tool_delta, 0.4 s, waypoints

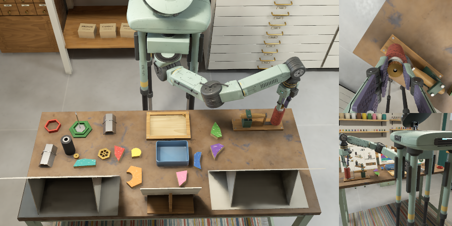R 539 1388 1160, 0 100 0, -77 0 -64, 26. Base. Camera 1551, 1 78 62, 100 -1 0

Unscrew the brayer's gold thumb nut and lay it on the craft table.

R500500501500500410514 B499500500
